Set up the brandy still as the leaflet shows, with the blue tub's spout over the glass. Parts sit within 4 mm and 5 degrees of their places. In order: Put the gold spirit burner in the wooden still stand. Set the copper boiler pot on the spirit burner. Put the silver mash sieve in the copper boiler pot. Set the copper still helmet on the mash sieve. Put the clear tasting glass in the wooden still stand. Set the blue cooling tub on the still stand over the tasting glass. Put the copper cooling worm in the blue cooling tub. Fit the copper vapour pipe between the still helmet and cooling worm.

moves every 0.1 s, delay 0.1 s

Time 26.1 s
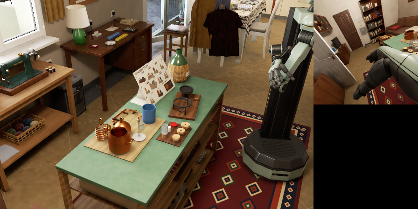C531 R705727697545557432416500445115t519487648i527625649m505626650r484626645e731777777

B518500494
B521500494
B525500493
B528500491
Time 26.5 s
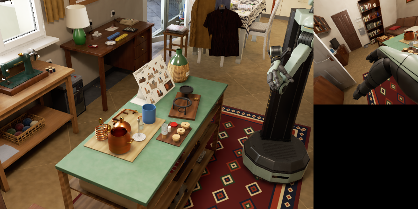C531 R700727690543557430415500447115t519487648i527625649m505626650r484626645e728777771

B531500489
B534500488
B537500486
B540500484
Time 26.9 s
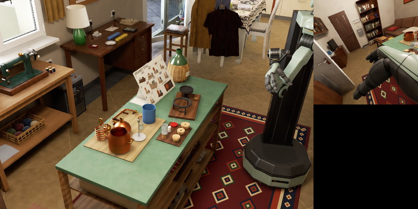C531 R693727679541557429413500450115t519487648i527625649m505626650r484626645e724777759

B543499483
B545499482
B547499483
B550499482
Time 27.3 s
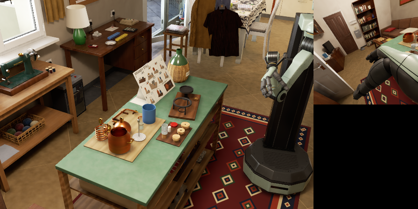C531 R682727665537557427411500455115t519487648i527625649m505626650r484626645e718777744

B553499480
B555499479
B556499479
R499501501 B558499478
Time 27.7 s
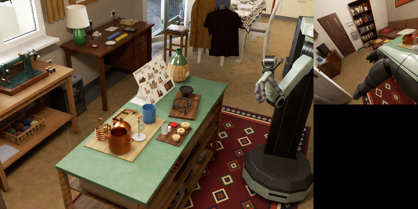C531 R668727648532557425408500461115t519487648i527625649m505626650r484626645e708777725

B560499477
B561499476
B563498475
B564498474
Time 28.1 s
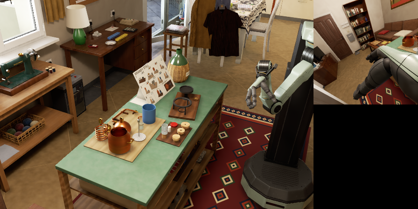C531 R650727630527557423405500467115t519487648i527625649m505626650r484626645e696777704

B564498476
B565499476
B566499476
B566498474
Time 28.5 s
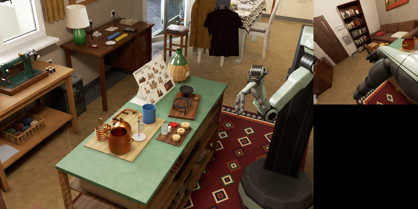C531 R630727613521557421403500475115t519487648i527625649m505626650r484626645e682777683

B566498473
B566498476
R500501500 B566498476
B566498475
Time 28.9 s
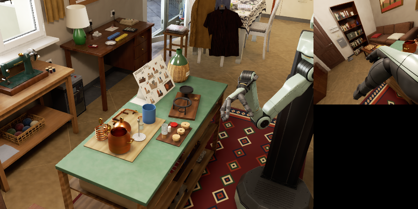C531 R607727597514557419401500483115t519487648i527625649m505626650r484626645e665777663

B565498476
B564499477
B563499477
B562498475
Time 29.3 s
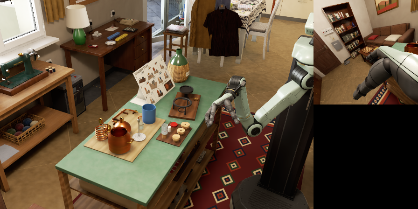C531 R584727582508557418400500490115t519487648i527625649m505626650r484626645e647777643

B561498476
B559499479
B558499479
B556498477
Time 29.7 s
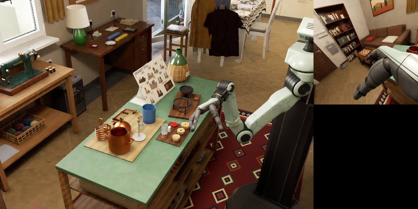C531 R562727571502557418400500498115t519487648i527625649m505626650r484626645e629777627

B554499479
B552499482
B549499482
R501501500 B547499483
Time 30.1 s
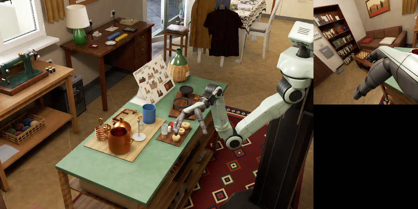C531 R541727563496557418400500505115t519487648i527625649m505626650r484626645e611777614

B544499484
B541499484
B538499486
B536499488
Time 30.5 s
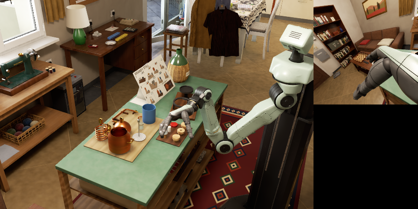C531 R524727557492557418401500510115t519487648i527625649m505626650r484626645e596777604

B533499489
B530500491
B526500493
B523500492
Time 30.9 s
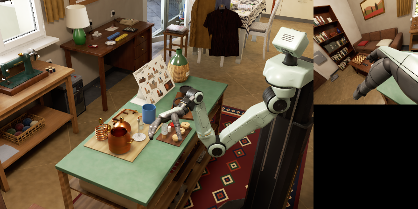C531 R512727552489557419401500513115t519487648i527625649m505626650r484626645e585777597

B520500492
B516500494
B513500495
R501500500 B510500495
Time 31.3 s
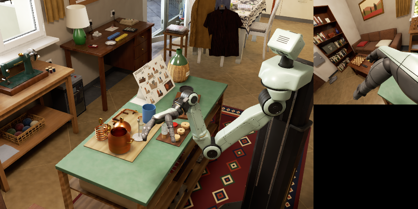C531 R504727550487557419401500516115t519487648i527625649m505626650r484626645e578777592

B506500496
hold
B501500495
B501500490
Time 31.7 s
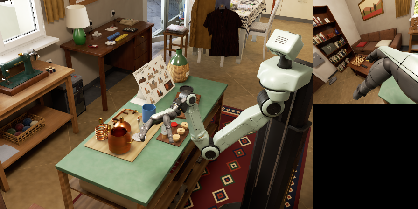C531 R502727549487557419401500516115t519487648i527625649m505626650r484626645e576777591

B503500485
B504500479
B506500473
R500501501 B507500468
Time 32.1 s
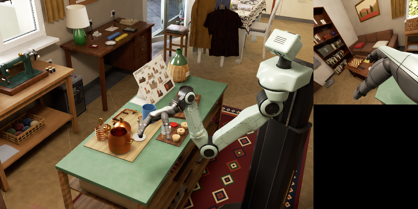C531 R499727557482557420402500522115t519487648i527625649m505626650r484626645e575777594

B508499463
B509499458
B510499455
B511499451
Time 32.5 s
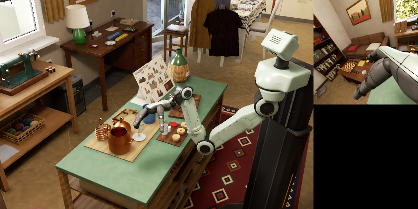C531 R492727575473557423406500533115t519487648i527625649m505626650r484626645e572777601

R500501501 B512499446
B512499442
B513499439
B514499437
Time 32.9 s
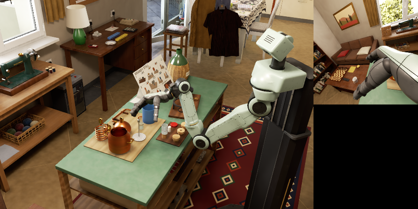C531 R486727601460557429413500549115t519487648i527625649m505626650r484626645e569777613

B514499436
B514499434
B514499433
B514499433
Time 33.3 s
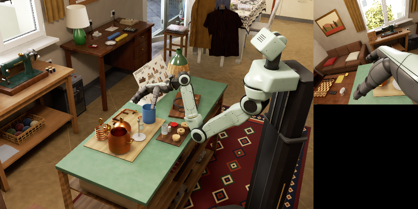C531 R484727632446557438425500566115t519487648i527625649m505626650r484626645e568777627

B514499434
B514499434
B514499435
B513499438
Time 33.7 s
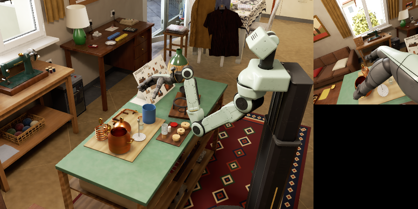C531 R490727664434557451440500580115t519487648i527625649m505626650r484626645e571777641

B513499440
B512499443
B511499447
B510499451
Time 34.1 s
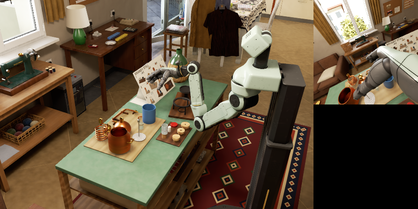C531 R501727693426557465458500591115t519487648i527625649m505626650r484626645e577777656

B510499455
B509499460
B507499465
R499501499 B506499470
